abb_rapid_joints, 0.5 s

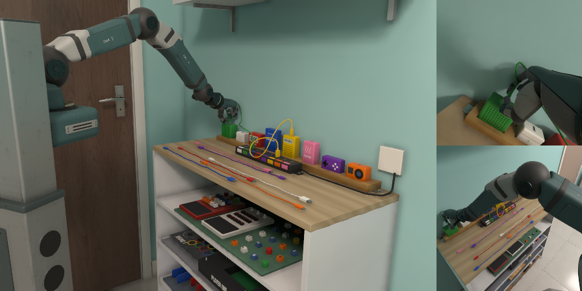R joints 18 62 75 -17 17, 807 -215 92, 45 4 -89, 79 -50 37, 2, tips 19 34 107, 20 57 108, 7 45 62. Torso joints 712. Base. Camera -671 -816 376, 89 39 -24, 41 -91 1
MoveAbsJ [17.8,61.5,75.0,-17.1,16.9], vmax, fine, tool0;
g_MoveTo 1.9;
Set_thumb [19.3,34.1,106.8];
Set_index [20.0,56.9,108.2];
Set_middle [6.8,45.3,62.2];
Set_torso [712.2];
Set_base [0.0,0.0,0.0];

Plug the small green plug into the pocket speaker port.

MoveAbsJ [17.6,62.2,73.9,-16.1,12.2], vmax, fine, tool0;
g_MoveTo 0.0;
Set_thumb [20.4,44.2,101.8];
Set_index [20.6,46.5,101.6];
Set_middle [6.8,45.3,62.3];
